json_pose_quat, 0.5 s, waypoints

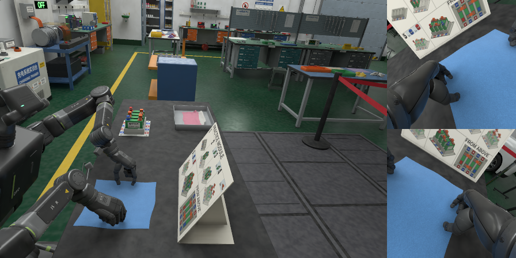R 492 -116 817, -1 17 -99, 100 -1 -1, 28, tips 15 17 124, 15 76 125, 6 43 75, -10 40 67, -21 39 60. L 497 88 818, -1 -18 -98, -100 2 1, 27, tips 15 -17 125, 15 -76 125, 6 -43 74, -10 -40 66, -22 -39 59. Base. Camera 699 -784 1513, 7 90 -44, 100 -4 8
{"right": {"position": [0.492, -0.116, 0.817], "rotation": [0.065, -0.710, -0.699, -0.057], "gripper": 0.028, "thumb": [0.015, 0.017, 0.124], "index": [0.015, 0.076, 0.125], "middle": [0.006, 0.043, 0.075], "ring": [-0.010, 0.040, 0.067], "little": [-0.021, 0.039, 0.060]}, "left": {"position": [0.497, 0.088, 0.818], "rotation": [0.067, 0.698, -0.711, 0.058], "gripper": 0.027, "thumb": [0.015, -0.017, 0.125], "index": [0.015, -0.076, 0.125], "middle": [0.006, -0.043, 0.074], "ring": [-0.010, -0.040, 0.066], "little": [-0.022, -0.039, 0.059]}, "base": [0.000, 0.000, 0.000]}

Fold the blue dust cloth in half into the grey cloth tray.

{"right": {"gripper": 0.027, "thumb": [0.015, 0.018, 0.124], "index": [0.014, 0.077, 0.125]}, "left": {"thumb": [0.015, -0.018, 0.125], "index": [0.015, -0.077, 0.125], "little": [-0.021, -0.039, 0.059]}}
